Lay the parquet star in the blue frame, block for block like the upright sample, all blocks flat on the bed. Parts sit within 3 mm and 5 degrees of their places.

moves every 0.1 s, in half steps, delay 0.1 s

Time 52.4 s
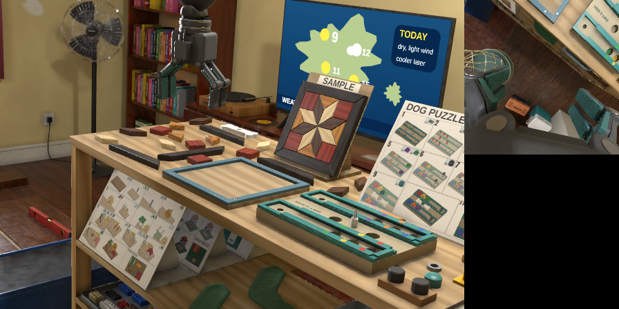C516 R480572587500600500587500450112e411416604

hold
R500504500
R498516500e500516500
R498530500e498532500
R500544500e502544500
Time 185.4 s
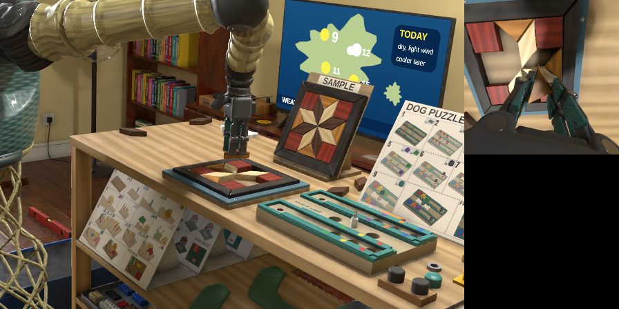C516 R506623692500600501467499595032e501520577

R546504410498468500500e458588402
R539512423498472498500
R531518437498476498500
R520522461496486498500
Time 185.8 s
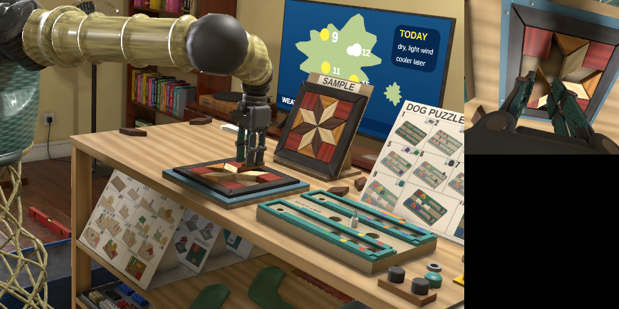C516 R517625670499600501442499581032e491539555

R511522482498494500500
R504514496498498500500
hold
R498498502
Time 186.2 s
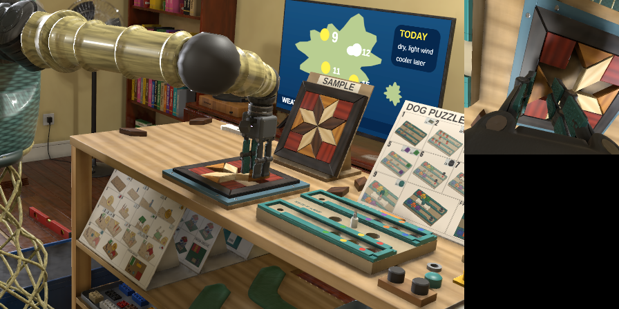C516 R520629664499600500436499577032e489544551

hold
hold
R500504498
R500510496
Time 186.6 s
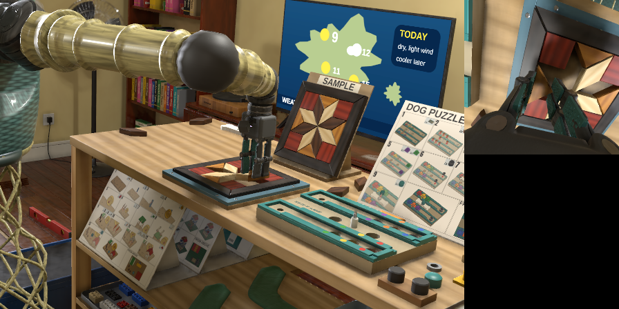C516 R520629664500600500436500577032e489544551

R498514498
R498514502
R498512502
R498510502
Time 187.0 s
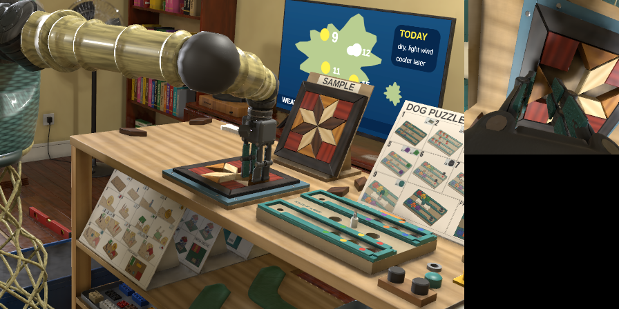C516 R520632664500600500436500577032e489544552

R498506500
hold
hold
hold
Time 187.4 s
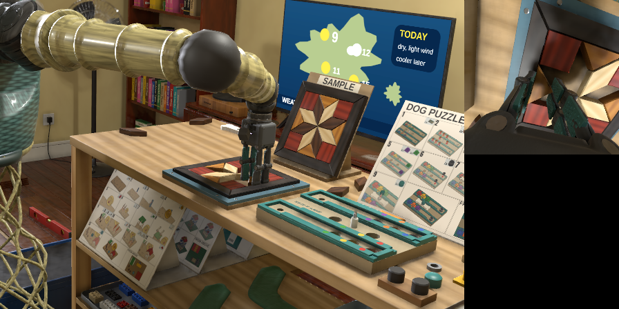C516 R520634664500600500436500577032e490544552

R498498502500500500511
hold
hold
hold
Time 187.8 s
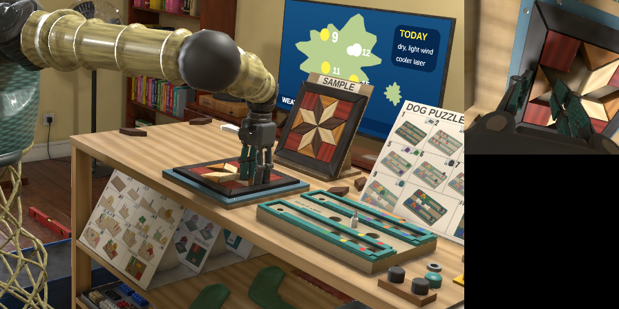C516 R520634664500600500436500577044e490544552

R498496500
R498486502
R492476510500500500510
R475470533500504500500
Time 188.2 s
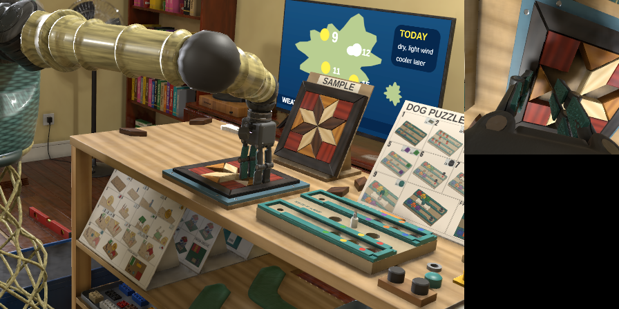C516 R520633664500600500436500577044e489544552

R456472556500506498500
R441482576500508498500
R431490585500510500500
R428494589500512500500e540422602
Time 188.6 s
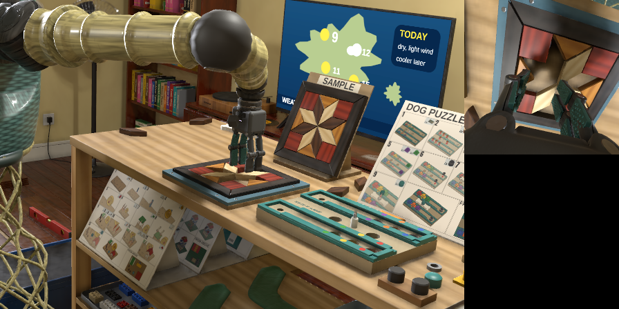C516 R512627674501600500440500580054e495532562

R428496589500512502500e536434606
R430498587500510502500e532444609
R432498587502510500500e528450613
R434502587502510500500e523460615
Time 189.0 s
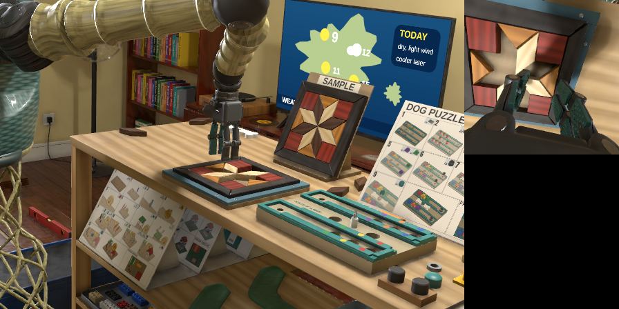C516 R499627691500600499446501584054e503516586

R434500587502512502500e517464617
R430498589502512502500e511468617
R430498589502510500500e507474614
R430498587502510500500e501478616
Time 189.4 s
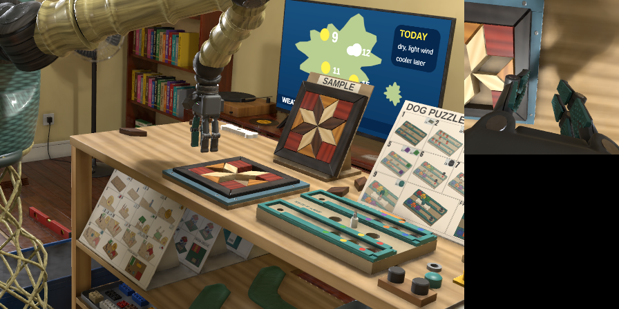C516 R482627712500600499454501589054e507507612

R432498587502512500500e495482618
R432500589502512500500e491486616
R432500589502510500500e487490614
R432498589502510500500e482492611
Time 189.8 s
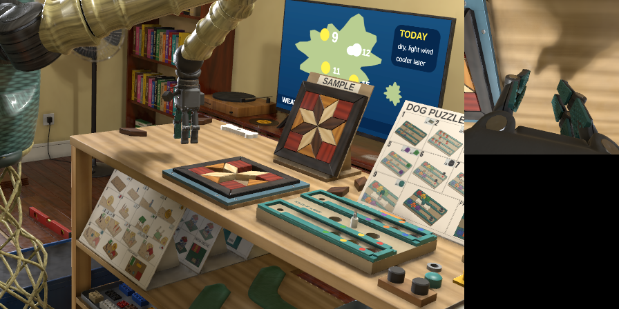C516 R468627730501600499461501592054e506503639

R432498589502510502500e478494609
R432500587502510502500e472494607
R432500587502512500500e470502603
R430498589502512500500e466504599
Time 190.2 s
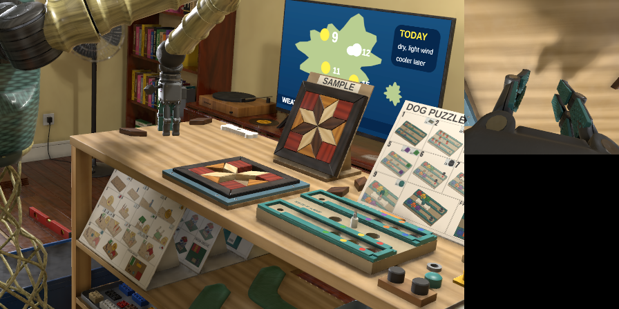C516 R453627749500600499468501595054e501501663

R430498587502510500500e462502597
R434498587502510500500e458504594
R432500587502510500500e456508590
R435502583502510500500e455510584
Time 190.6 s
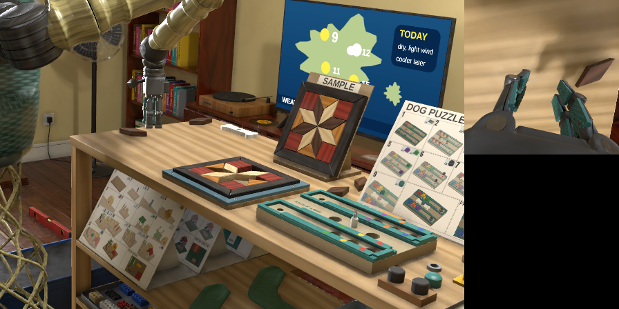C516 R438627768500600499476501597054e492502685

R441502578502510500500e455512576
R447506568502508500500e459516568
R456510556502506500500e466516557
R473516537502504500500
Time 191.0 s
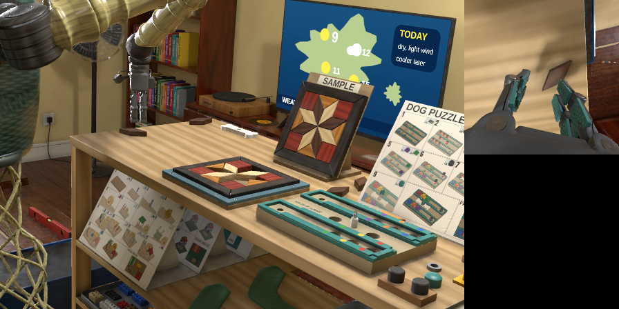C516 R426627783500600500483501598054e482504702

R485520519
R496514508502502500500
hold
hold
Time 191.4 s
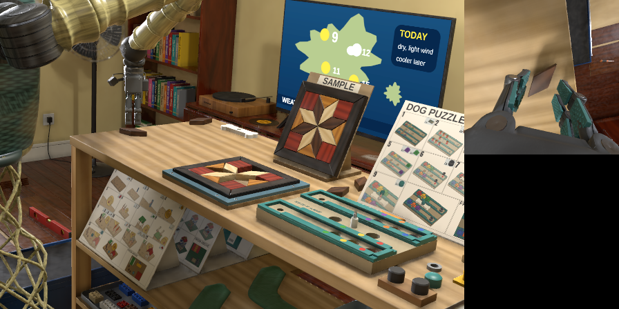C516 R421631791500600500485500599054e479507709

hold
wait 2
R500500498
hold
hold
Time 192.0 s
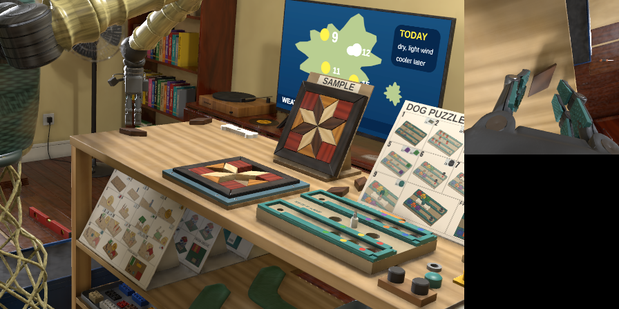C516 R421631790500600500486500599054e479507709

hold
R500508500
R500516498
R500526498498498500500
R500530500
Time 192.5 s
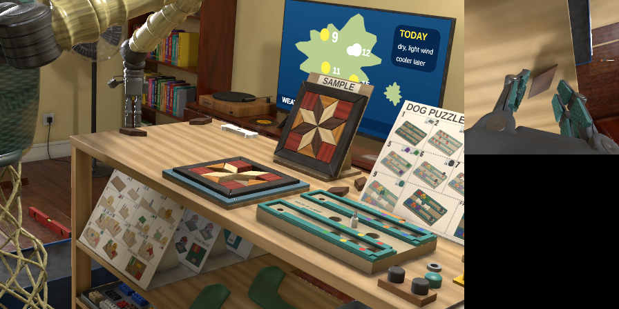C516 R421633790500600500486500599054e479508709

R498528500e504522506
R500518500e504516502
R500508500
hold
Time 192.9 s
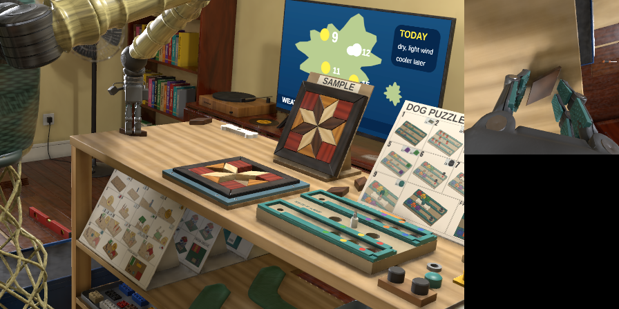C516 R421639790500600499485501599054e479512711

hold
R500500502502500500460
R500500500502500500460
R500500500500500500460
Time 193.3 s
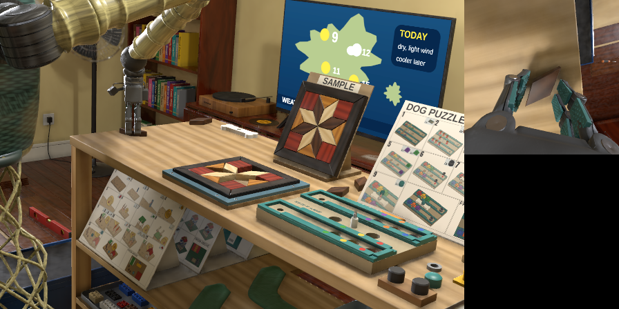C516 R421639790500600500485500599054e479512711

R500500500
hold
hold
R500500500500500500460
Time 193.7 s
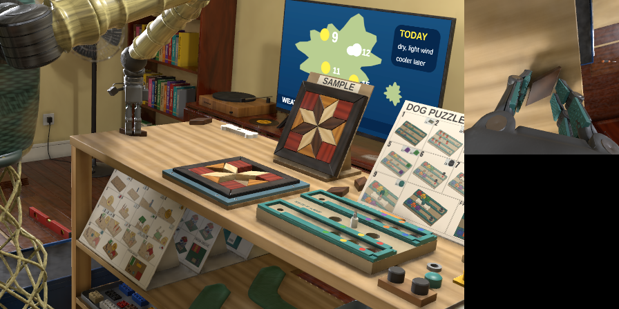C516 R421639790500600500485500599047e479512711

R500500500500500500490
R498498500500500500490
R498486500500500500490
R502470498
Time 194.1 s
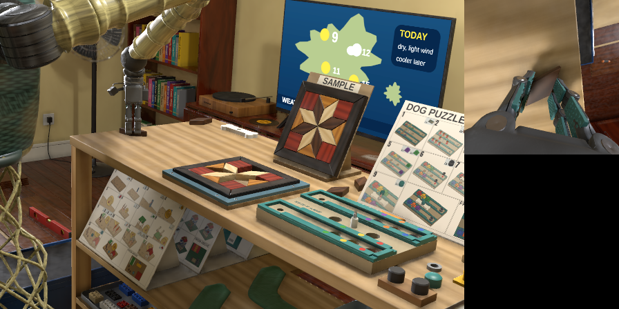C516 R421639790500600500485500599037e479512711

R511446486
R519434469500502500500e524462451
R536442443500504500500
R555462424498504502500
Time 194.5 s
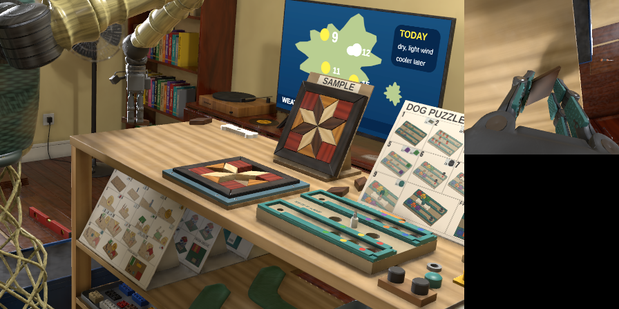C516 R424627786501600501486499599037e481505705

R563478414498506502500e548474408
R564492410498506500500e548486408
R564500410498506500500e544488408
R566500409498506500500e540490406
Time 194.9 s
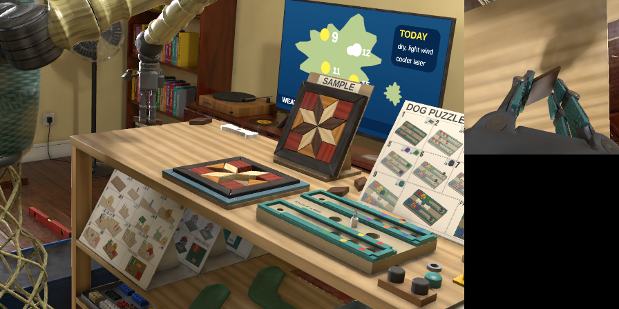C516 R437623767500600501490499599037e491499686

R566500409498506500500e536492401
R564500410498506500500e534496399
R564500410498506500500e530500395
R564500408498506498500e526502393
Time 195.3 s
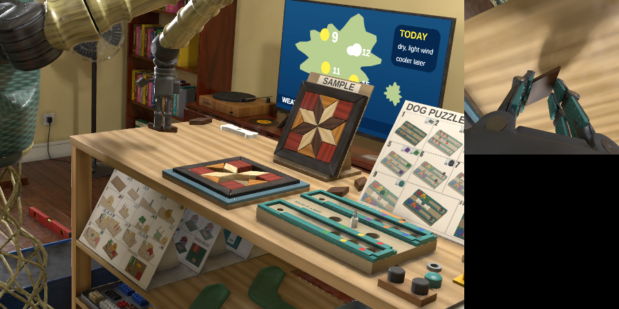C516 R451623748499600500494499600037e499497664

R564500408498506498500e522506391
R566500411498506500500e519508387
R564500410498506500500e515512382
R564500410498506500500e509514382
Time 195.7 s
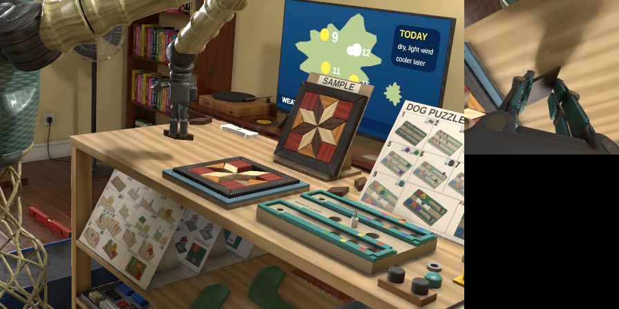C516 R465623728500600500499500600037e504499639

R564500410500506498500e503518378
R566500411498506498500e499524376
R566500409498506500500e493530376
R564500412498506500500e487534377
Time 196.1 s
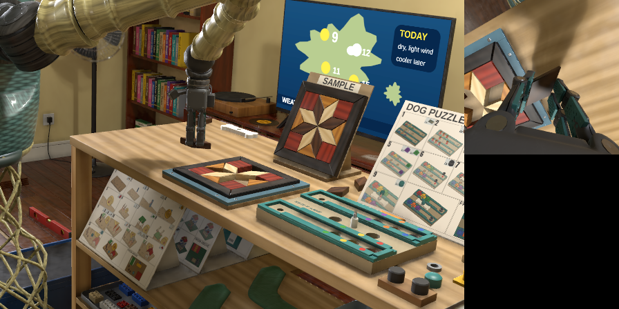C516 R479623709500600501503499600037e505503612

R561502416498506498500e483540383
R555506422498506498500e480542395
R549510432e482544411
R540516446498504500500e485540433
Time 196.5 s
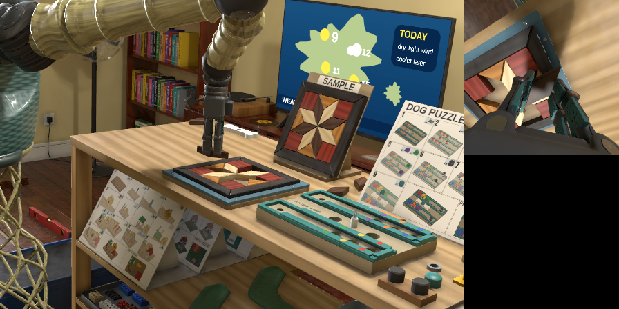C516 R492624691500600501507499600037e502512586

R527522465e491526466
R513524482e498514490
R504514496498500498500e502504502
hold
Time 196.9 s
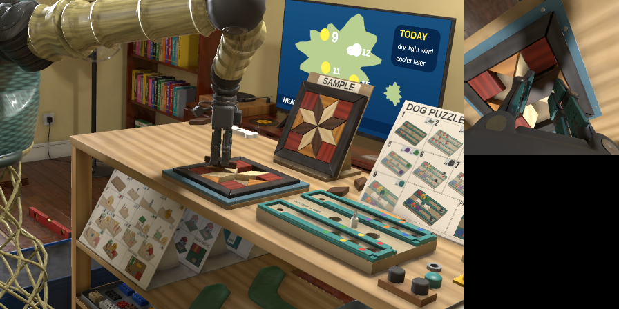C516 R497628685499600500509500600037e500519576

hold
hold
R498506500
R498512502
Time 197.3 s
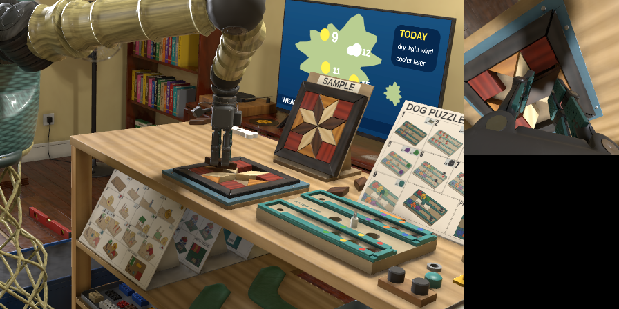C516 R497629685500600500509500600037e500519576

R498516502
R498514500
R498514500
R498512500
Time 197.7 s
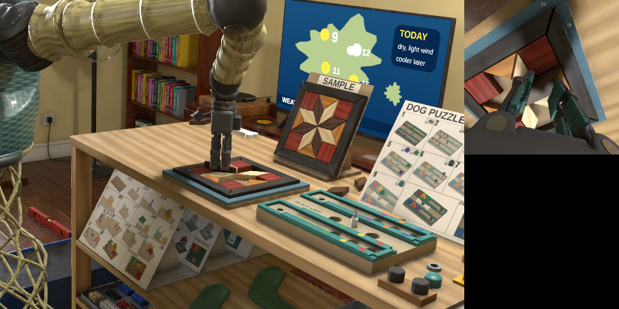C516 R497632685500600500509500600037e501519578

R500508500
hold
hold
hold
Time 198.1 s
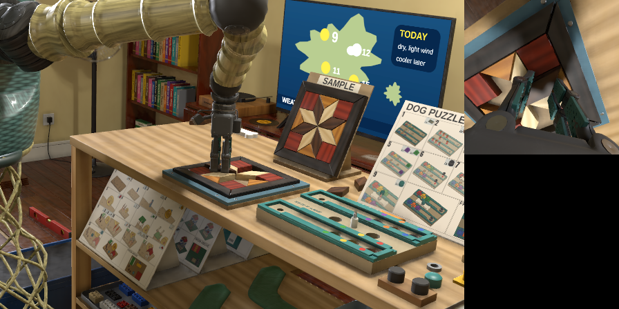C516 R497634685500600500509500600037e501519579

hold
R498498502
R496498502
hold
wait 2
